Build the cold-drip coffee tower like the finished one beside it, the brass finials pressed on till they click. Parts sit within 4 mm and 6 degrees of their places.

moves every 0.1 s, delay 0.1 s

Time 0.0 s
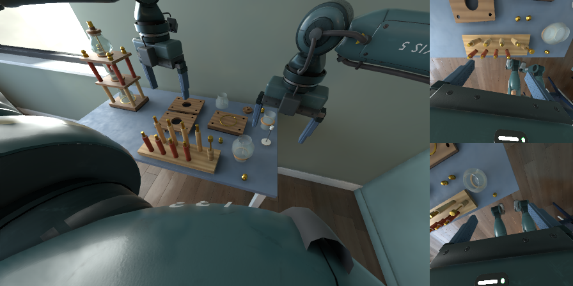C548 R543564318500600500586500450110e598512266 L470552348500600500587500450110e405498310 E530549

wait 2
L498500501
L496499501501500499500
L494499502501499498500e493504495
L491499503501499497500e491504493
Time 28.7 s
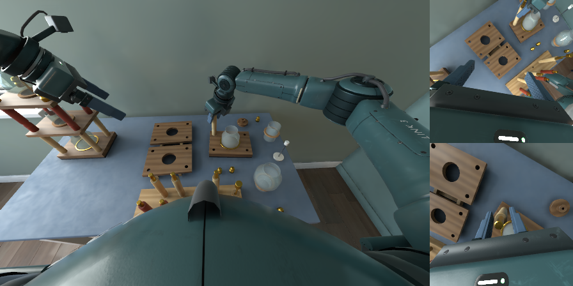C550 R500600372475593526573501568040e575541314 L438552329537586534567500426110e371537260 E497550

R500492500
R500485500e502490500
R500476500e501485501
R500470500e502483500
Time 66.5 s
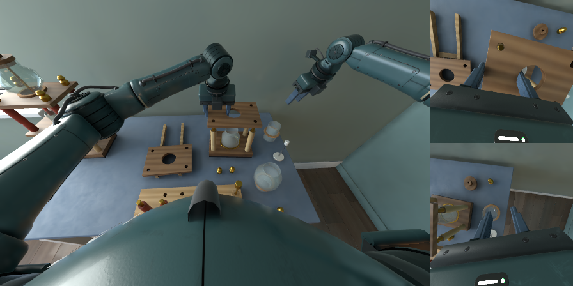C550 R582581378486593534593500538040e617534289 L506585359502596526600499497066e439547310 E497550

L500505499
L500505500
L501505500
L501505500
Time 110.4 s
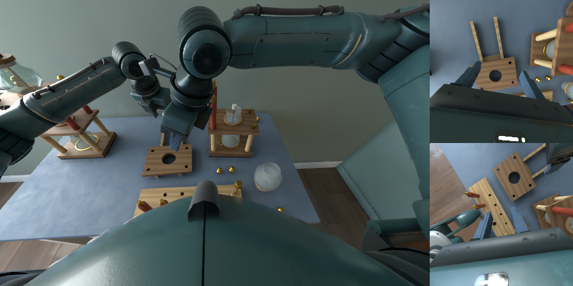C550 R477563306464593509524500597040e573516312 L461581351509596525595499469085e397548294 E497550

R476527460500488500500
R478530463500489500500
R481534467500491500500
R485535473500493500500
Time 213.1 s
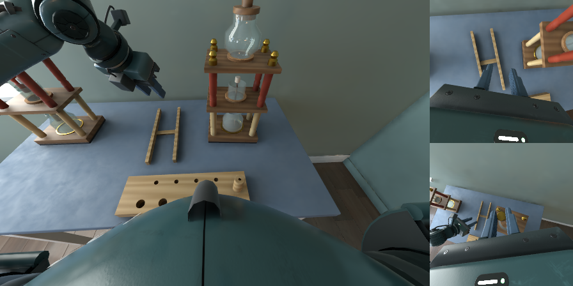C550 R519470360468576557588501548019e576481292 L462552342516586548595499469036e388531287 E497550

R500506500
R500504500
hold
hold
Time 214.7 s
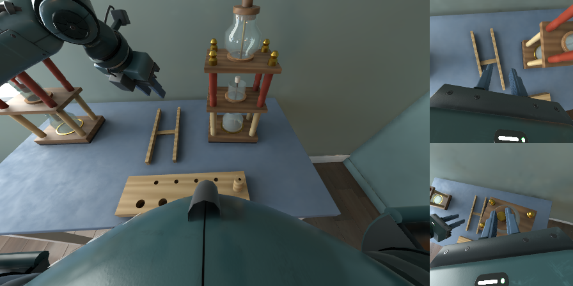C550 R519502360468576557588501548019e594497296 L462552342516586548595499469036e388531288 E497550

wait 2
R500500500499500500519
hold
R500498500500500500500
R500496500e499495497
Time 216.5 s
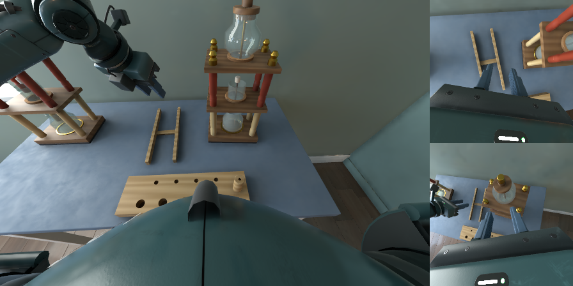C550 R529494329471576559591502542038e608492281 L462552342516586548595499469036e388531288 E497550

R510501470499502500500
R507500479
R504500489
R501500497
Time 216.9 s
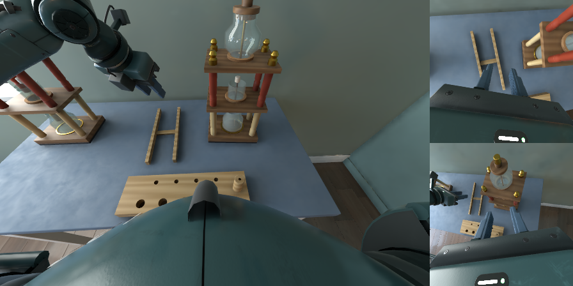C550 R533494317473576559592502539038e611493277 L462552342516586548595499469036e388531288 E497550

hold
hold
hold
hold
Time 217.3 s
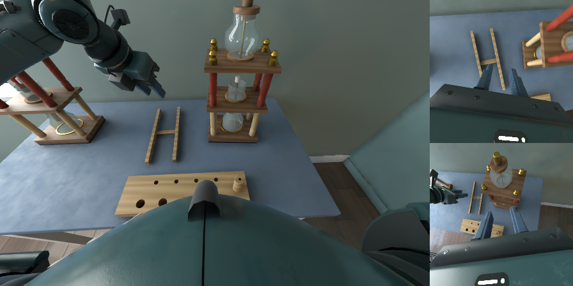C550 R533494317473576559592502540038e611493277 L462552342516586548595499469036e388531288 E497550

hold
hold
hold
hold
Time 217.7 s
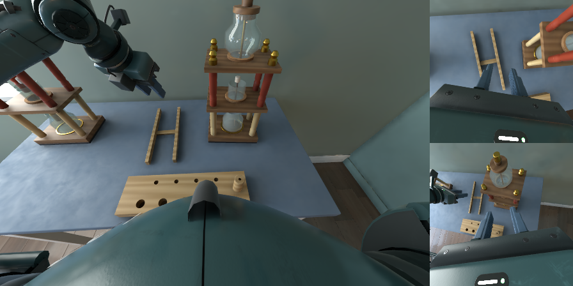C550 R533494317473576559592502540038e611493277 L462552342516586548595499469036e388531288 E497550

hold
hold
hold
hold
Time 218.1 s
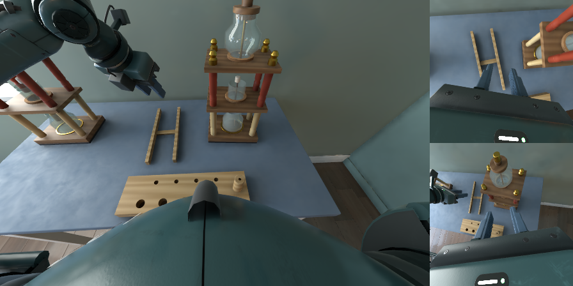C550 R533494317473576559592502540038e611493277 L462552342516586548595499469036e388531288 E497550

done
